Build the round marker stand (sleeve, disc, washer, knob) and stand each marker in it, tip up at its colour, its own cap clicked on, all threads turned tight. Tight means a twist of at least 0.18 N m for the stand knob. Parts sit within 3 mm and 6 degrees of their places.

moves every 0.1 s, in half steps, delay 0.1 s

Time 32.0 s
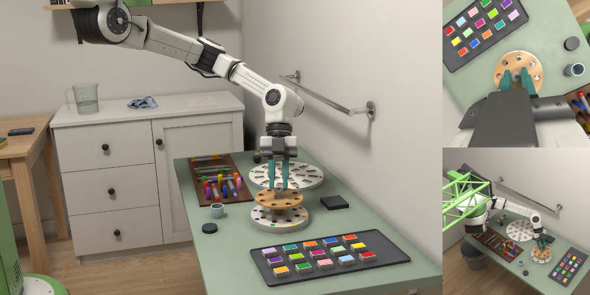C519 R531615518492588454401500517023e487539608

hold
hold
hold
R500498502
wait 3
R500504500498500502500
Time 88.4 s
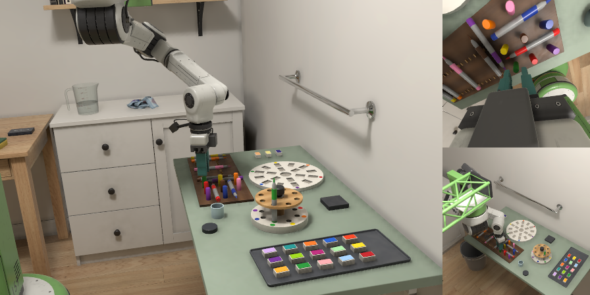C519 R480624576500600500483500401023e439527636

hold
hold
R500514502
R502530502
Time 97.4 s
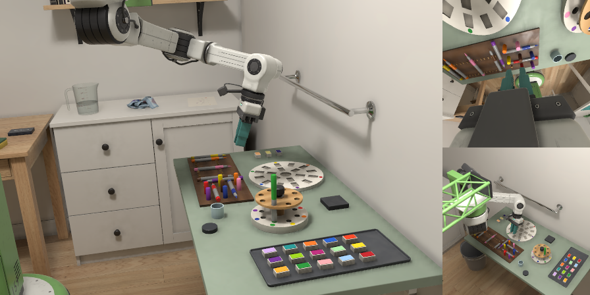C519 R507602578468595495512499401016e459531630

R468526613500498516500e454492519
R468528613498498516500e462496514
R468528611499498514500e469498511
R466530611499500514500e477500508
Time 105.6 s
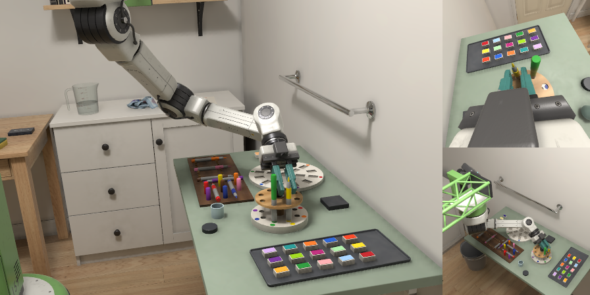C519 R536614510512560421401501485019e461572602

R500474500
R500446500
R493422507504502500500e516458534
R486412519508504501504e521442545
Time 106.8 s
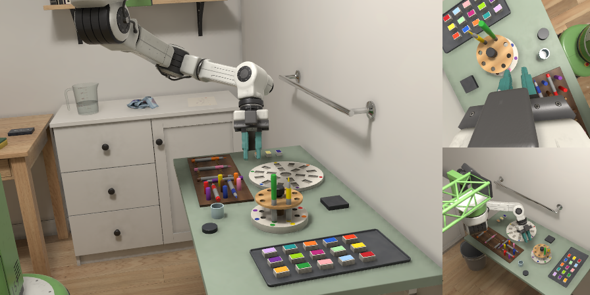C519 R513604545495590458401501514023e456539628

R439544602539526492500
R441546598537524490500
R446548589533522490500
R453548577529520491500
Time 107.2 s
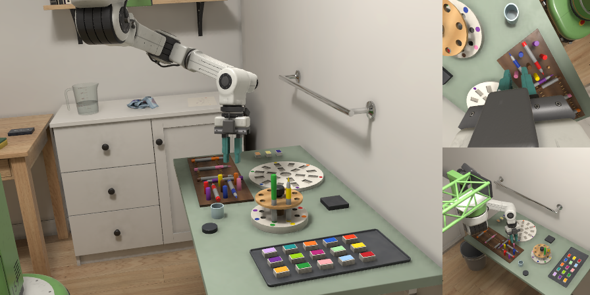C519 R499614567496599485405501532023e447531633

R468546557523514492500
R480542536515508496500
R490526517
R496510504
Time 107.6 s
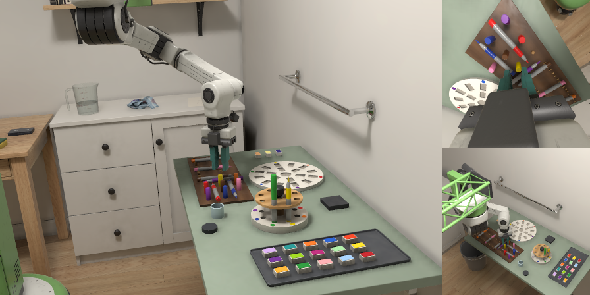C519 R493624577500600500409500541023e443531634

hold
hold
R500498500
hold
R500506500
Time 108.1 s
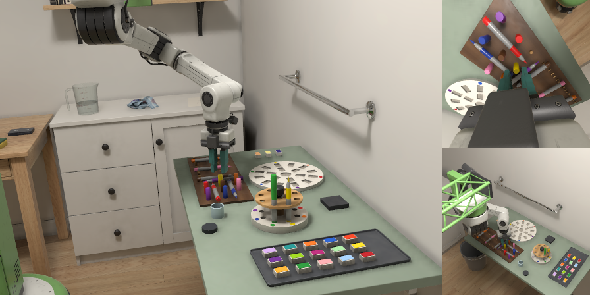C519 R493624578500600500409500541023e443531634

R502520502500502498500
R502532502
R500534500
R500528500
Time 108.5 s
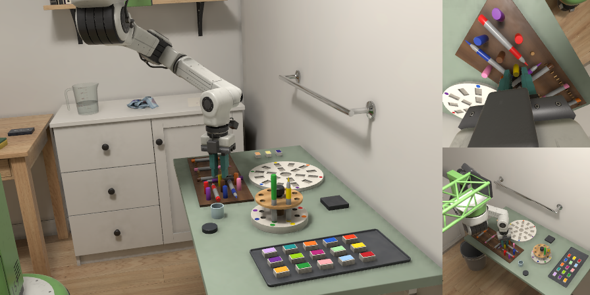C519 R493630578500600500409500542023e443534633

R500514500
R500504500
hold
R500500500500500500477
hold
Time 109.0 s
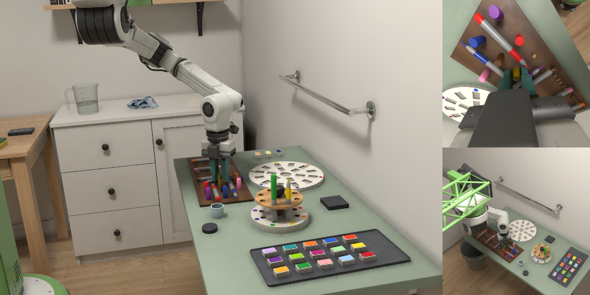C519 R493632578501600500409501542023e443536633

hold
hold
hold
hold
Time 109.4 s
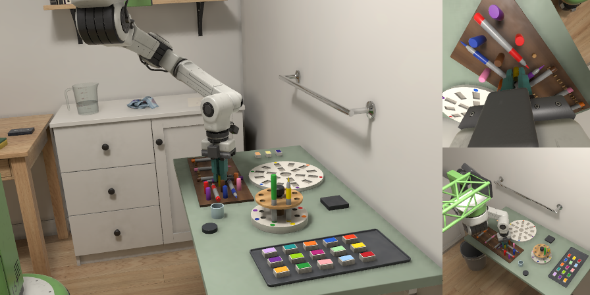C519 R493632578500600500409501542013e443536633

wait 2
R500470498
R503442494500498500500
R515426473500494500500
R532424449500488500500
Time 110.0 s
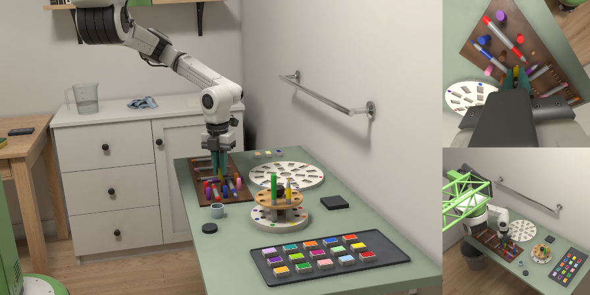C519 R495622576501600500408501540013e445531634

R544428428500484502500
R551436417500482502500e594498468
R556444411500482500500
R556450409500480500500
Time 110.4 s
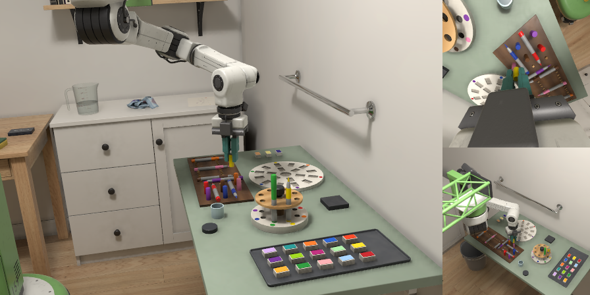C519 R505608559500600500404500528013e464530628

R556454407500480500500
R556458405500480500500
R559462404500480498500
R559466404500480498500e589496421
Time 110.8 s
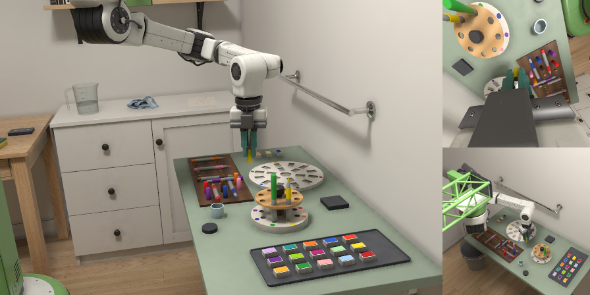C519 R518598538500600500401500513013e485532613

R559470404500478500500e583492416
R559474404500478500500e574494413
R556484409498480498500e562498414
R549496419498484498500
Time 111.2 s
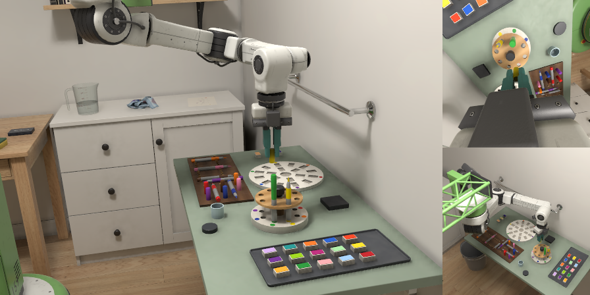C519 R531593518500600500400500497013e501531595

R536514444500488500500
R522528466500492500500
R509522487
hold
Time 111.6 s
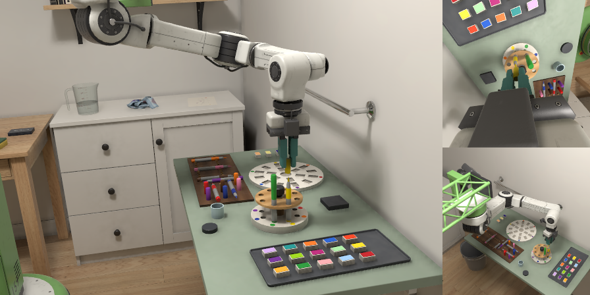C519 R536597509500600500400500490013e506533586

hold
hold
R500504502
R500512502
R500526502
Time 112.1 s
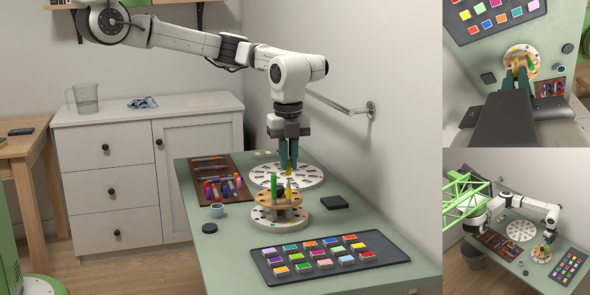C519 R536598510500600500400500491013e505534586

R500538502
R500536500
R498528500
R498522500
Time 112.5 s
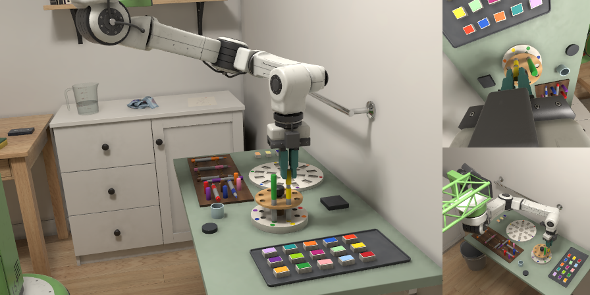C519 R536605510500600500400500490013e504538585

R500518500
hold
R498516500500500500500
hold
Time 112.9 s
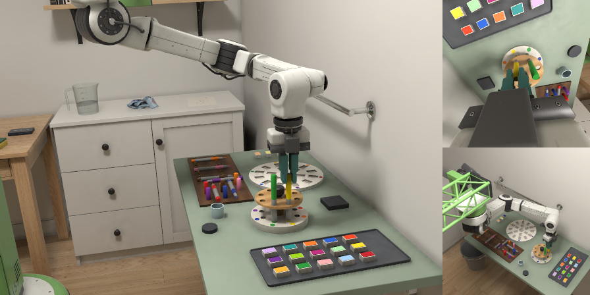C519 R536606510500600500400500490013e504538585

hold
R500502502e502492502
R500490502
R500488500
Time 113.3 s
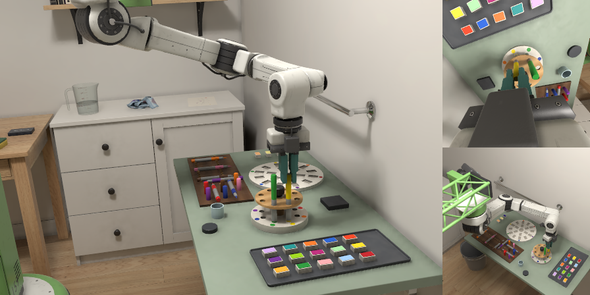C519 R537606510500600500400500490013e504537585

hold
hold
hold
R498504500
R498508500500500500510
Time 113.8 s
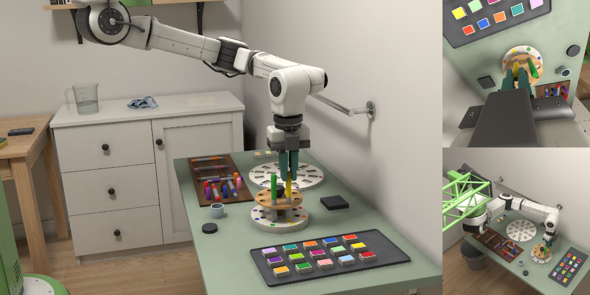C519 R536605510500600500400500490013e504537585

R500508500
R500502500
hold
hold
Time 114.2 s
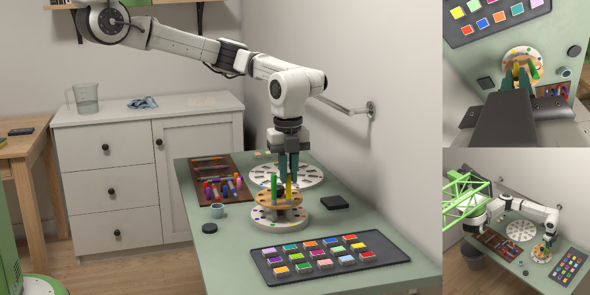C519 R536606510500600500400500490023e504537585

hold
R500494500
R498472502
R493448511502500500493
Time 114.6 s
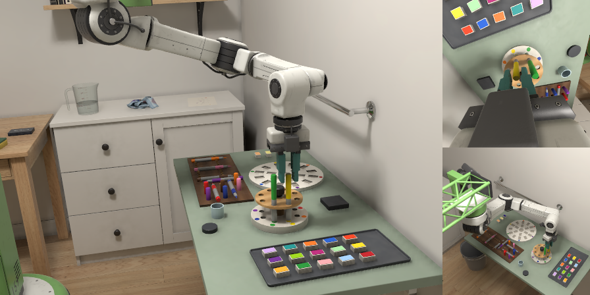C519 R536604510500600500400500490023e504536586

R473454545512500501500
R451476579522498502500
R437504598528496503500e479476550
R434524606530496503500e475482548
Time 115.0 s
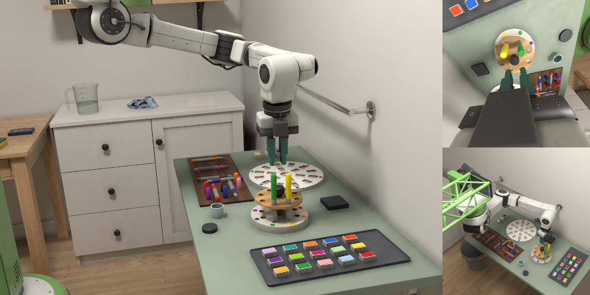C519 R527598524499599513401501489016e501531594

R434540606530498503500e471496545
R437550602530498505500e472504539
R439556598528496505500
R442560594528498503500
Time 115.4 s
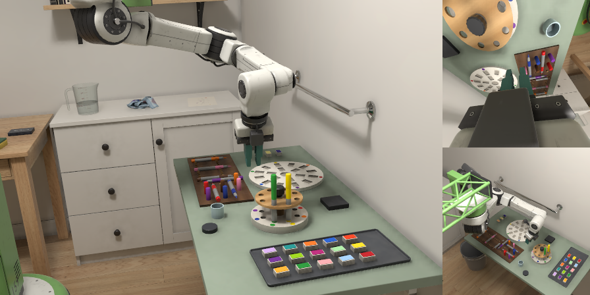C519 R513608546496594533401500487016e495531603

R447564583524498503500
R457564568520498504500
R469560545514498503500
R483550524
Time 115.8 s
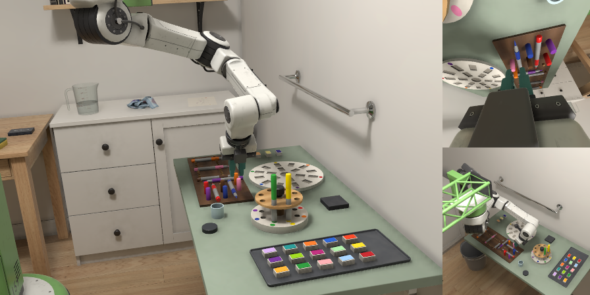C519 R504622561493588547401500486016e490536607

R493528509502500500500
R498508504
hold
hold
R502518498
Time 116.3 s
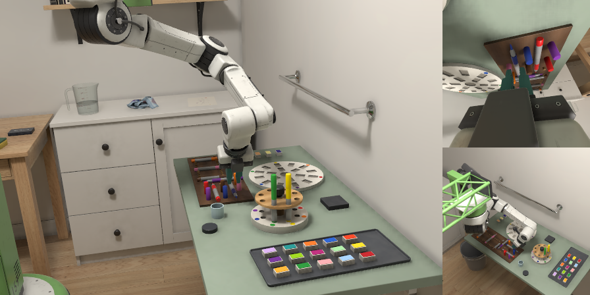C519 R503626562493588548401500486016e489538607

R504536498502498500500e505516487
R502540500
R500534500
R500522500
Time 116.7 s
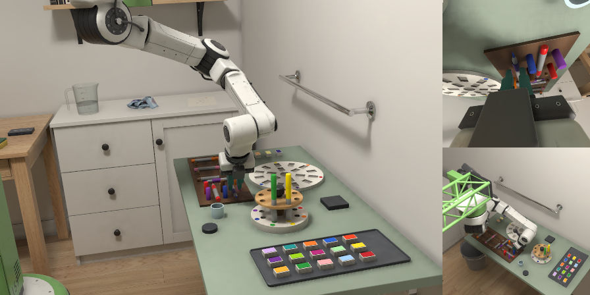C519 R503632562493587548401500485016e489542604

hold
hold
R500498500500500500484
hold
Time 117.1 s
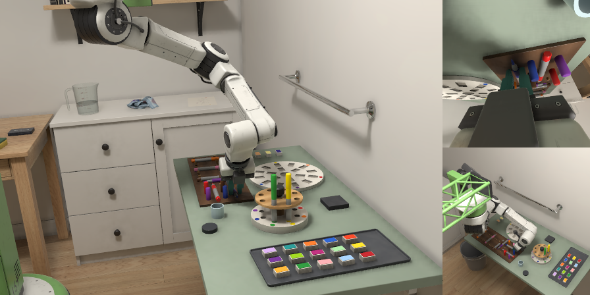C519 R504634562493587548401500485016e489543604

hold
hold
hold
hold
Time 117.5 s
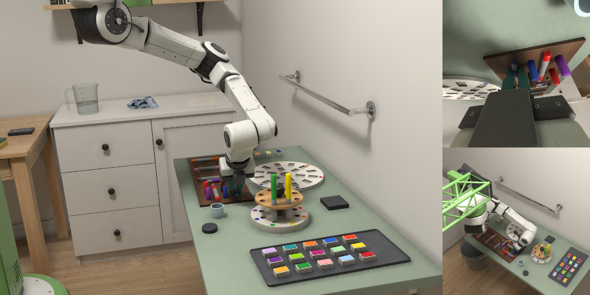C519 R504634562493587548401500485012e489543604

hold
hold
R498474498
R498446496498500500500
R503422488488496499500
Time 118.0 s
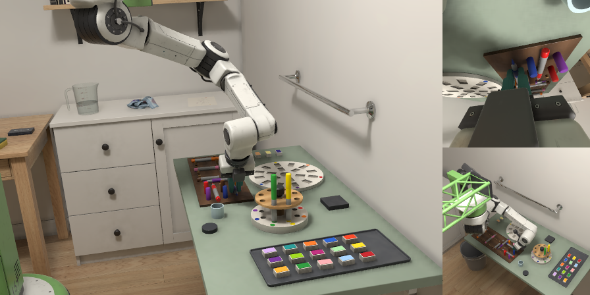C519 R503629562493588548401500485012e489540605

R507412475474492495500
R511416457459486492500
R516428441447482488500e444486554
R519442434441480486500e432506551
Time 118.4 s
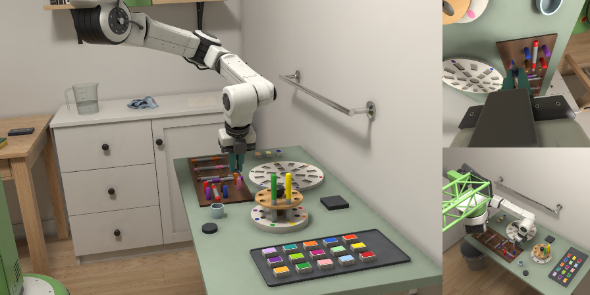C519 R506611553495598521403501476012e481533616

R519454432439480483500
R521462432440480481500
R523464432440480477500
R523468434440480475500
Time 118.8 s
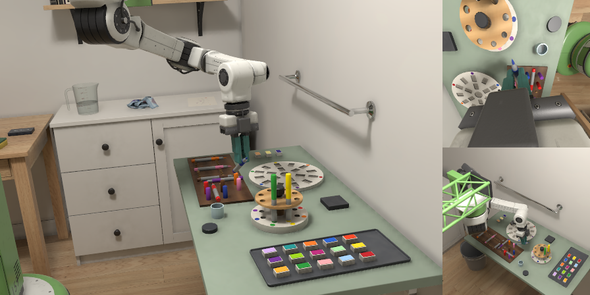C519 R511602539509597478408500461012e464542623

R525470436442480474500
R525474436445480470500
R525478438445478468500e400582477
R525482440445480468500e401582465
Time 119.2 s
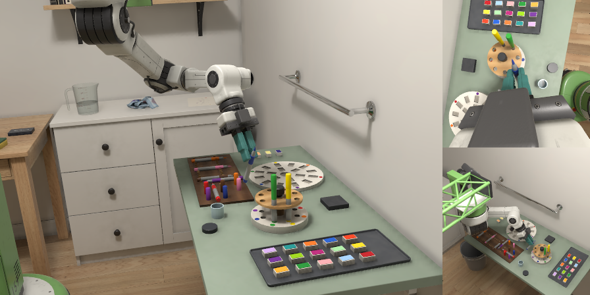C519 R516597525535576445415500447012e443559621

R524490446451482469500e408578454
R518508460465484474500e432556458
R511522475478490482500e459532473
R503520488489496491500
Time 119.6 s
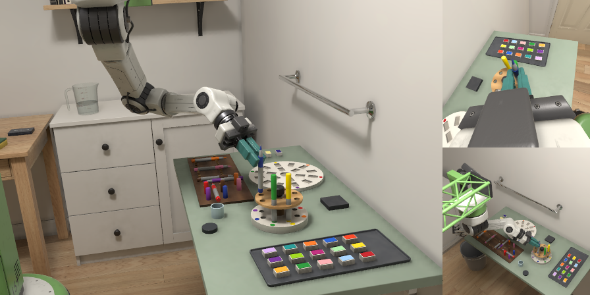C519 R520598517554550432421501438012e428571613

hold
hold
hold
R500506500502500504500
